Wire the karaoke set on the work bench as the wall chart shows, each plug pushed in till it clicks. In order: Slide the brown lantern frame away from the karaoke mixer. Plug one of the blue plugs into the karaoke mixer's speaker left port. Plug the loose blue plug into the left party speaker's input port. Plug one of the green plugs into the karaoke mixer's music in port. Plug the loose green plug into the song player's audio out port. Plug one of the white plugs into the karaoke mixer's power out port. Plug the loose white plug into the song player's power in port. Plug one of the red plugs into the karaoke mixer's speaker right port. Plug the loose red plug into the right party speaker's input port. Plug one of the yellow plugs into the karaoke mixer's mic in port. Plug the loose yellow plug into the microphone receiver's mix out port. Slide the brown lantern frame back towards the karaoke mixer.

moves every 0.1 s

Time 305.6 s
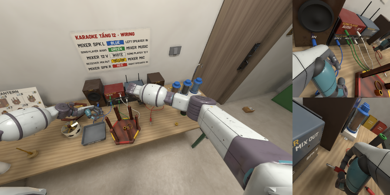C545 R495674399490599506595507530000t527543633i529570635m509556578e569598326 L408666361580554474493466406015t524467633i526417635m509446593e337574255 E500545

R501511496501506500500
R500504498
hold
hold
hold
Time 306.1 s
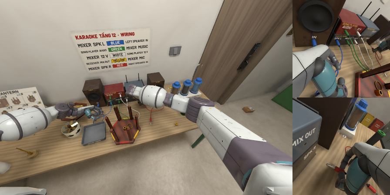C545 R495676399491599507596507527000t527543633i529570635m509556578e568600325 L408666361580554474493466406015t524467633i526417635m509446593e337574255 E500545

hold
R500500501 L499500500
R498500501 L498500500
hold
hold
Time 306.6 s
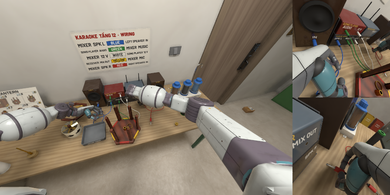C545 R495676399491599507596507527000t527543633i529570635m509556578e567600325 L407666361580554474493466406015t524467633i526417635m509446593e337574255 E500545

hold
R498501511500501500500
R495501522499502500500
R493501528499502500500
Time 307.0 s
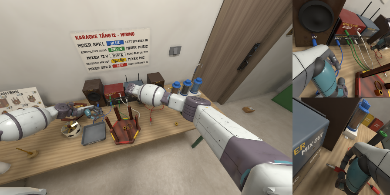C545 R494676405491599506597508525000t527543633i529570635m509556578e563599326 L407666361580554474493466406015t524467633i526417635m509446593e337574255 E500545

R493501525499502499500 L499501500
R496501515
hold
hold
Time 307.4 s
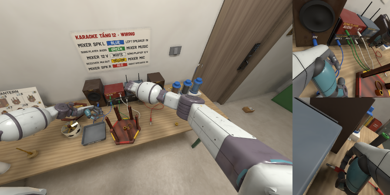C545 R493676410492600505597507523000t527543633i529570635m509556578e556598328 L408666361580554474493466406015t524467633i526417635m509446593e337574254 E500545

hold
hold
R497500504
R496500507499501500500
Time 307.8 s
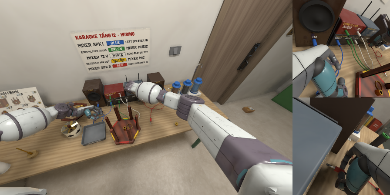C545 R492676410492600505597507524000t527543633i529570635m509556578e555598328 L407666361580554474493466406015t524467633i526417635m509446593e337574255 E500545

R496499508e488493503
R498499506
R499499506
R499501505
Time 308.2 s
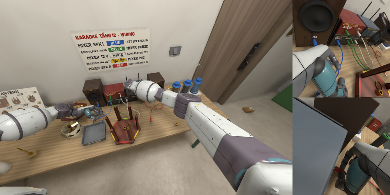C545 R491676413492600504597507522000t527543633i529570635m509556578e552596329 L407666361580554474493466406015t524467633i526417635m509446593e337574255 E500545

L500500500
hold
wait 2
R500500500
hold
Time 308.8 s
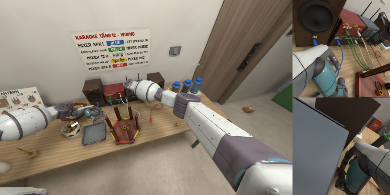C545 R491676414492600504597507523000t527543633i529570635m509556578e551596329 L407666361580554474493466406015t524467633i526417635m509446593e337574255 E500545

R499500503
R498500507
R497500510
R497499512
